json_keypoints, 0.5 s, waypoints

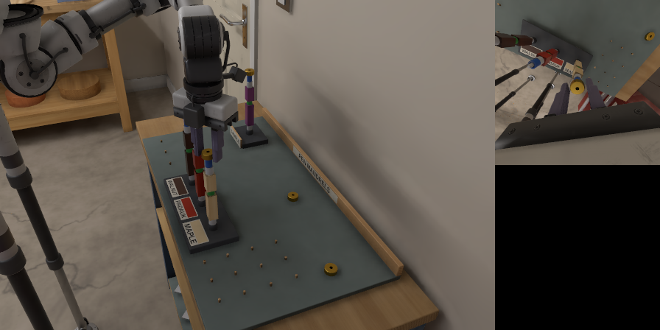R 550 -264 229, 0 0 -100, 65 -76 0, 32. Base. Camera 390 -927 685, 28 76 -58, 94 -34 0
{"arm": {"points": [550.3, -264.3, 349.2, 533.5, -244.2, 229.2, 567.0, -283.7, 229.1]}, "base": [0.0, 0.0, 0.000]}

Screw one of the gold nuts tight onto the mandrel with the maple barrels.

{"arm": {"points": [550.3, -263.8, 349.3, 541.7, -258.3, 229.3, 558.5, -269.1, 229.3]}, "base": [-0.3, -0.3, 0.000]}
